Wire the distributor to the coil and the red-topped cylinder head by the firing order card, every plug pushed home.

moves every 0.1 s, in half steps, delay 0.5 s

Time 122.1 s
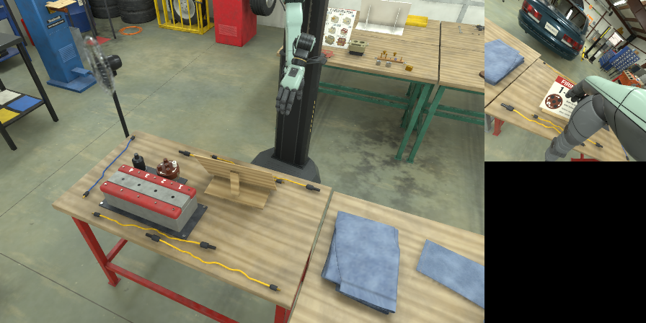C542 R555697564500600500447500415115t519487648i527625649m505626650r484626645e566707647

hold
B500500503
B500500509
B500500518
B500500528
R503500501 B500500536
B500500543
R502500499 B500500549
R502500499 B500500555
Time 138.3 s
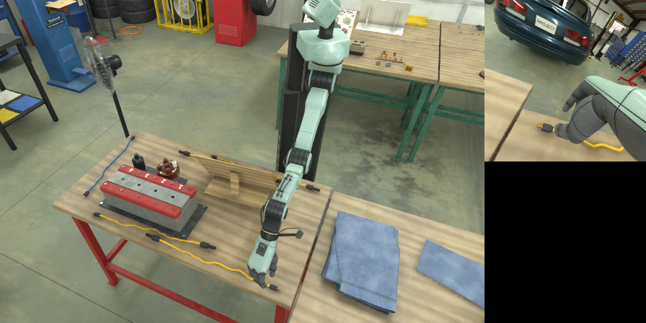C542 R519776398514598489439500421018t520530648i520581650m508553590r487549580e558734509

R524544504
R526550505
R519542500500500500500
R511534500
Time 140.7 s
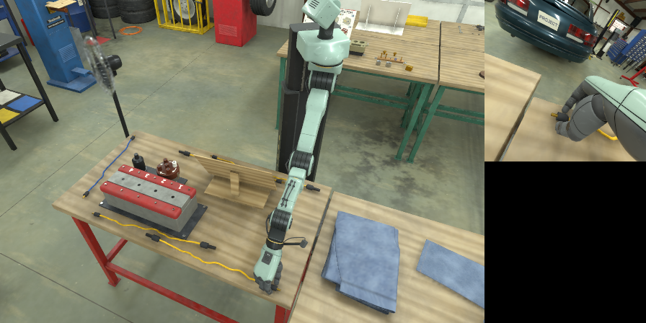C542 R524790398514598490439500421011t520535649i521577650m508553589r487549580e561740512

Rt504531488i506471487m500500496
Rt504534485i506467484r500500496
R500498500t504535485i507466484m500500496r500500497
R499486502501500503500t503532487i506469486m500500496r500500497
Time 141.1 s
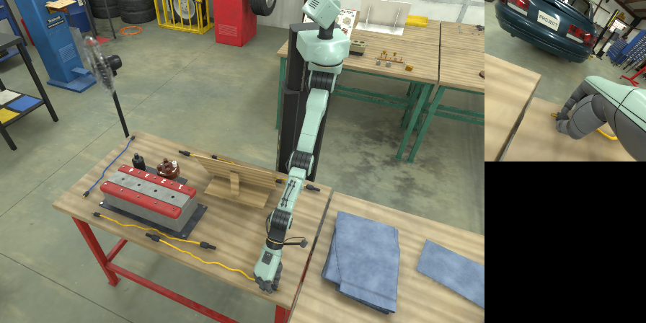C542 R524790398514598489439500421006t519538649i521573650m508553589r487549580e561740512

R496470505504500506500t502525491i504475490m500500496r500500497
R491446512505502510500t502517495i503482494m500500496r500500497
R488422517505502515500t502515495i503484494m500500496r500501497
R484400522507502517500t502519494i504480493r500501497
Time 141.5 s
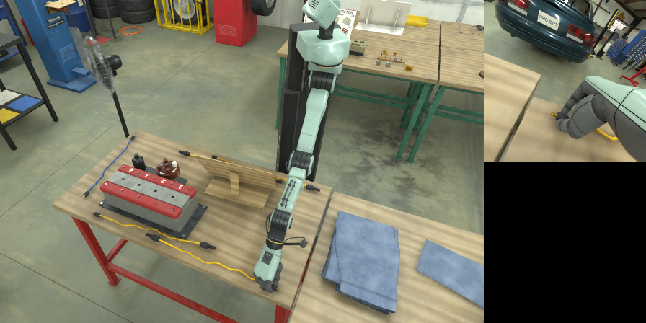C542 R524790398514598490439500421003t520540648i521571650m508553586r487549576e561740512

R480382527508504520500t502523492i504477491m500500497r500501497
R476372532508504520500t502527490i504474489m500501497r500501497
R473370533508502520500t503530488i505471487
R468370535508502518500t504533486i507468485r500501499
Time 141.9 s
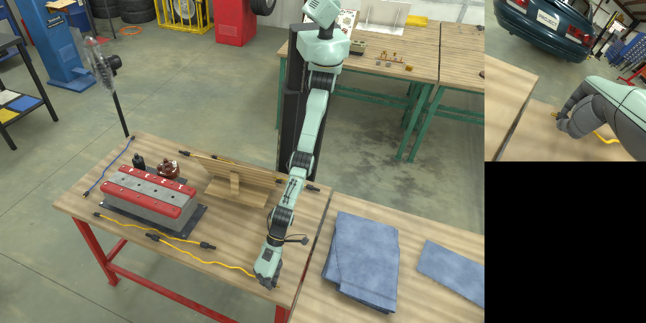C542 R523783400509599492439499421003t520540648i521572650m508553581r487549573e562740511

R463372538507504517500t504535485i507466484
R460374541505504517500
R458376545505502517500
R456376546505502517500
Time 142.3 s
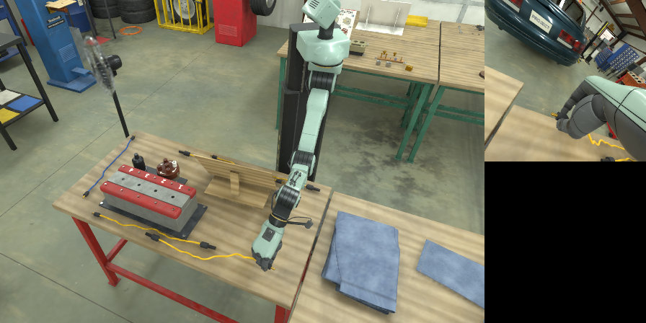C542 R518759406495600495437493422003t520540648i521571650m508553577r487550569e563737510

R453376547505504517500
R457378548503504516500
R458378551503502516500
R460378553503502516500
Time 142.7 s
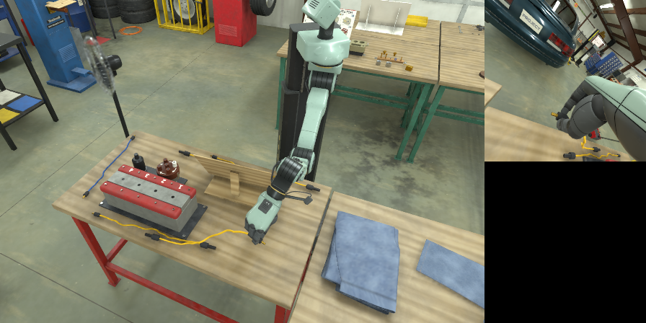C542 R509730415482598499437487424003t519540648i521571650m508554576r487551568e560729506

R461378554502502518500t504532487i506469485
R464380557503502516500t504533486i506468484
R466382560503504516500t505534485i507466483
R464386564503504516500t504532487i505469486r500501499
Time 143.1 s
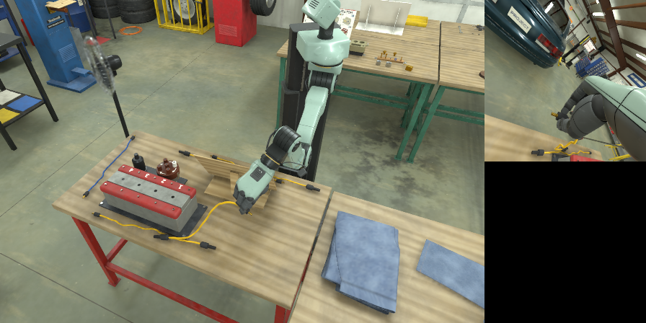C542 R499703425470595502437481425003t519541648i521571650m508554576r487551568e554718503

R463390567501502515500t504533486i505468485
R457394574501502515500t504532487i505469486m500500499
R450402580503504516500t504528489i504472488
R442414585503504514500t503521493i502479492m500500498
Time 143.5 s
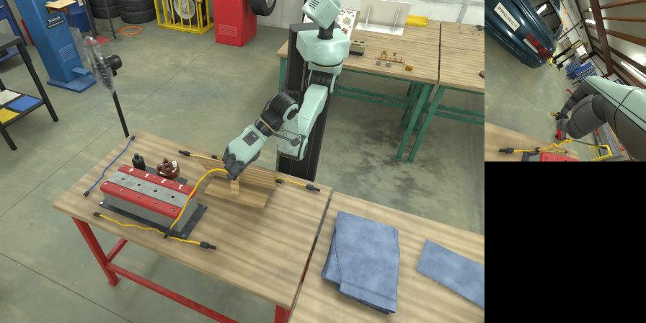C542 R490676438458591503439475425003t519540648i522571650m508554576r487551568e548704501

R433426591503504514500t503516495i502484494
R427440597506506513500t502516495m500501500
R422454599507506511500t501518494i503482493m500500501
R417466602507504509500t499516495i502484494
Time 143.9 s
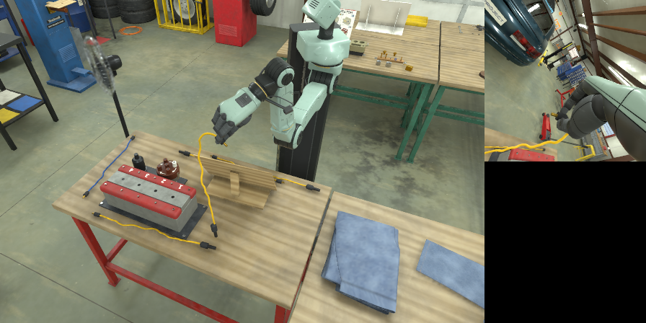C542 R481651453448585505440468426003t519540648i523571650m508554576r487552567e541690503

R414474603507504509500
R412484602508506507500t500518495i503482494
R412494602508506507500t501521493i504479492
R412502602508504507500t501525491i504476490m500500501
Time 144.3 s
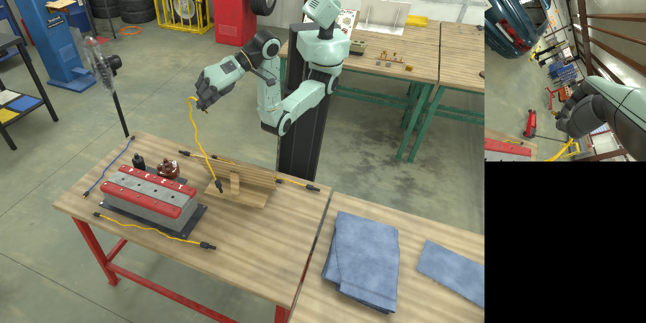C542 R466634474440579510441464427004t522540649i522571650m508554574r487552567e529680510

R412508602507504505500t502528489i505472488
R412516604508502503500t502531487i506469486
R412520602507502505500t503534485i507466483
R414526603507504505500
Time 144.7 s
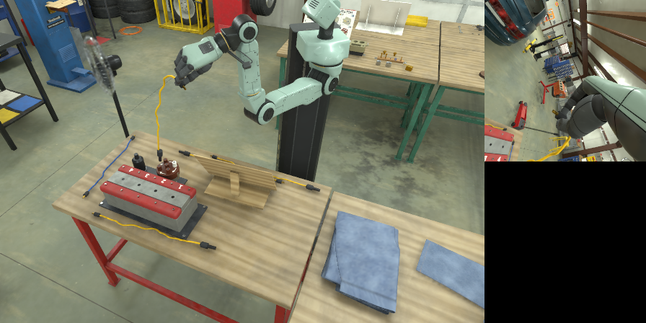C542 R447628497436575516441465427004t521540649i521571650m508554575r487552567e514676525

R415528601509502505500
R415532601509502505500
R415534601507502505500
R417536602507500505500
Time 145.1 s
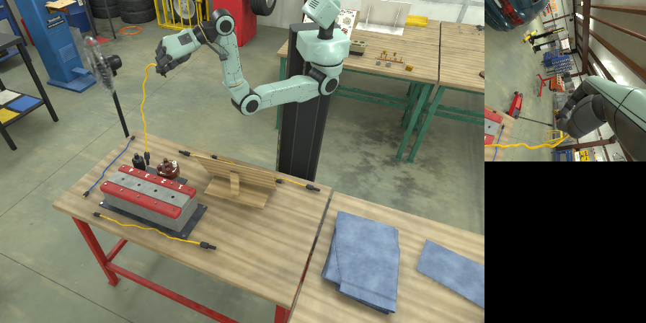C542 R427629521434572523440468427003t520541648i521571650m508554576r487552567e501678544

R417536602507500505500
R417534600506500506500
R421532595505500508500
R433526580505500508500
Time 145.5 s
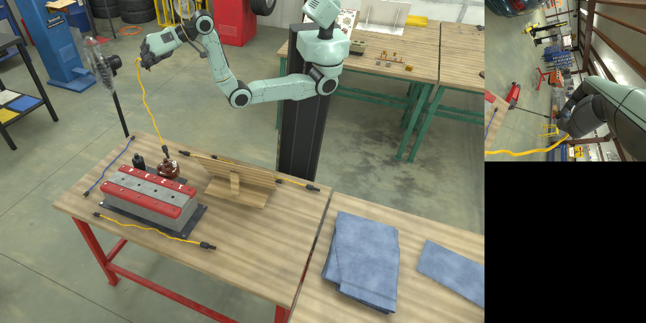C542 R408636544433568528439471426002t520541648i521571650m508554576r487552567e493682562

R447518564506500506500
R464512542504500506500
R478508526
R490502511
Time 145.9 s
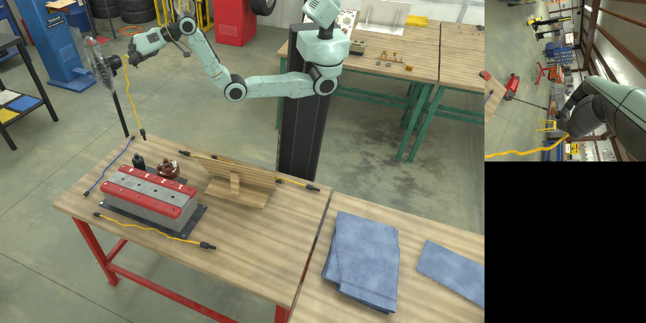C542 R389643567431565532440473425002t520541648i521571650m508554576r487552567e490684580

Rt502527489i505471487m500500499
Rt501520493i504478491m500501498r500500499
Rt500514495i502483494
Rt501514496m500500499
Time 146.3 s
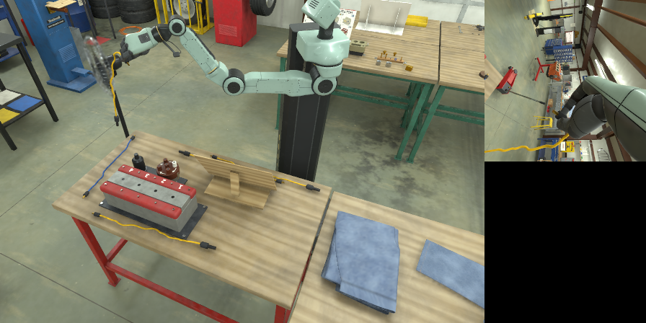C542 R376648582429561534440473424002t520541648i521571650m508554576r487552567e489683589

R500500500t502515495m500499501r500500501
hold
hold
hold
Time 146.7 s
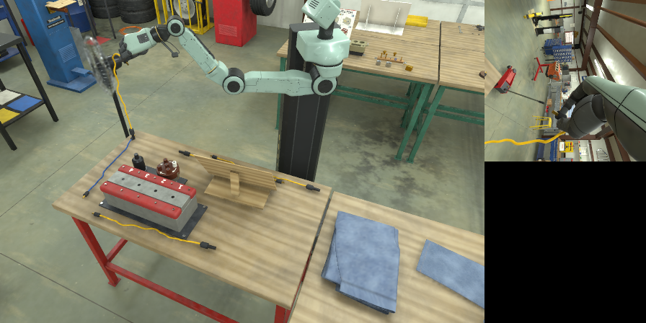C542 R375648584428561534441473424003t519541648i524572650m508554575r487552567e489682591

hold
hold
hold
hold
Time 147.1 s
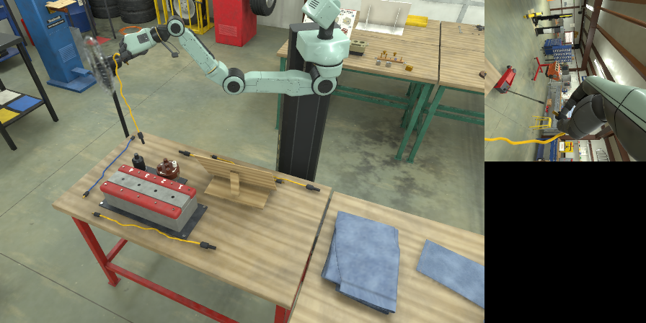C542 R375648584428561534441473424004t519540648i521571650m508554575r487552567e489682590

hold
hold
hold
hold
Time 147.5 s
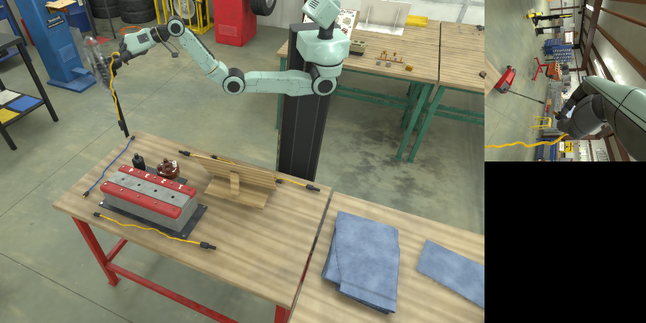C542 R375648584428561534441473424004t519540648i521571650m508554575r487552567e489682590

hold
hold
Rt503516495i503484494m500500501
hold
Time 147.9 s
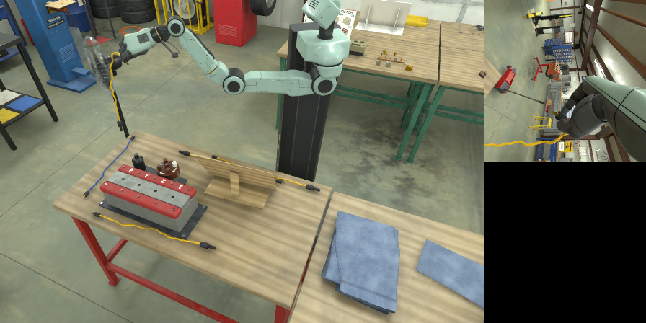C542 R375648584428561534441473424004t519540648i521571650m508554575r487552567e489682590

hold
hold
hold
hold
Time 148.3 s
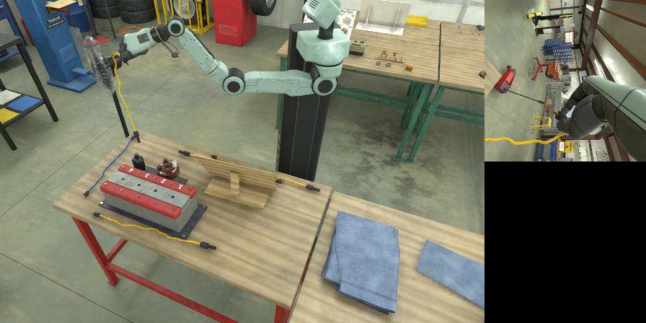C542 R375648584428561534441473424004t519540648i521571650m508554575r487552567e489682590

hold
hold
hold
hold
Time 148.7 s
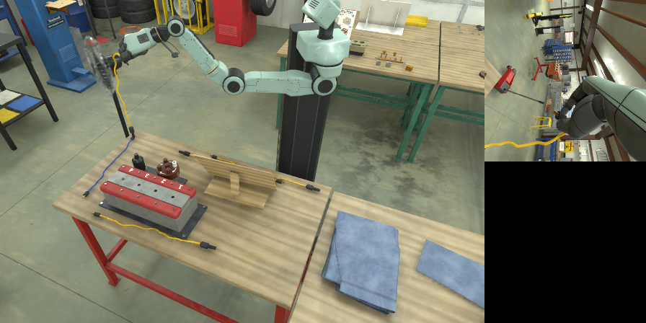C542 R375648584428561534441473424004t520540648i522571650m508554576r487552567e489682590

hold
hold
hold
hold
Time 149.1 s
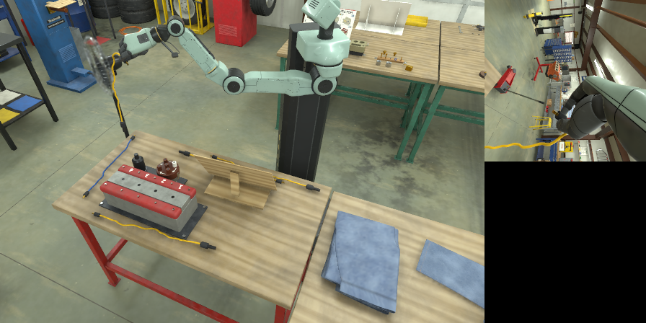C542 R375648584428561534441473424004t520540648i522571650m508554576r487552567e489682590

hold
hold
hold
hold
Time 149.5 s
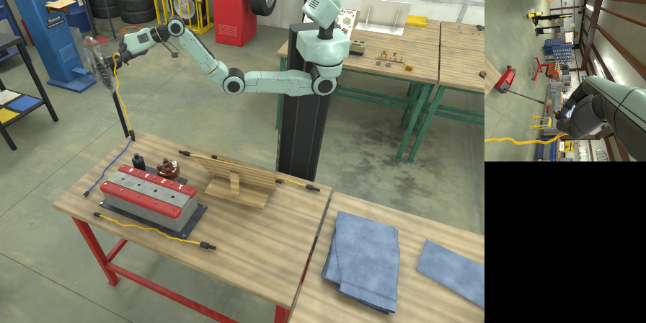C542 R375648584428561534441473424004t520540648i522571650m508554576r487552567e489682590

hold
hold
hold
hold
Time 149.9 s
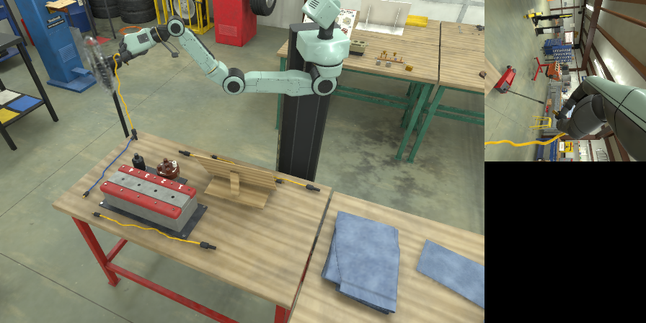C542 R375648584428561534441473424004t520540648i522571650m508554576r487552567e489682590

hold
hold
hold
hold
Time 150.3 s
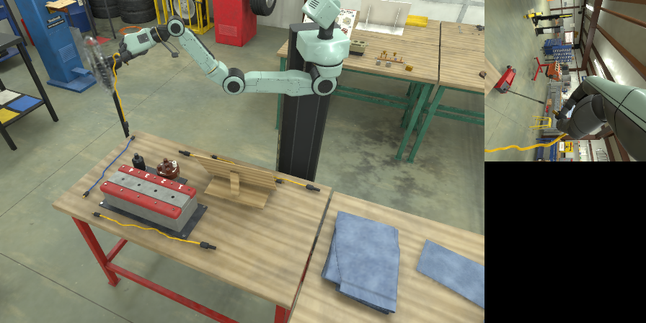C542 R375648584428561534441473424004t520540648i522571650m508554576r487552567e489682590

hold
hold
hold
hold
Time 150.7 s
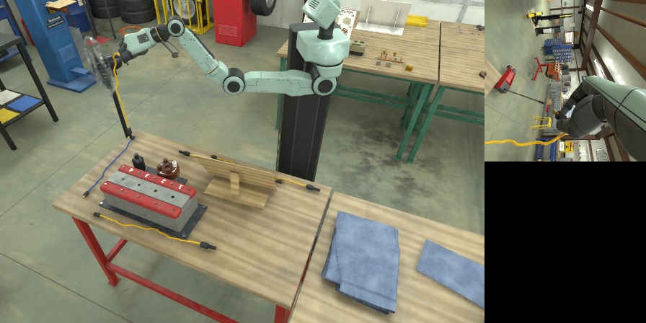C542 R375648584428561534441473424004t520540648i522571650m508554576r487552567e489682590

hold
hold
hold
hold
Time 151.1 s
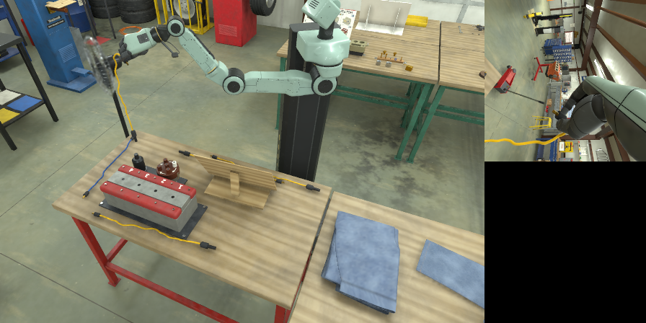C542 R375648584428561534441473424004t520540648i522571650m508554576r487552567e489682590

hold
hold
hold
hold
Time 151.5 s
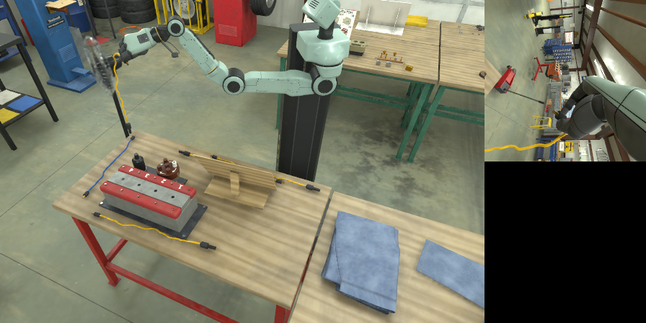C542 R375648584428561534441473424004t520540648i522571650m508554576r487552567e489682590

hold
hold
hold
hold
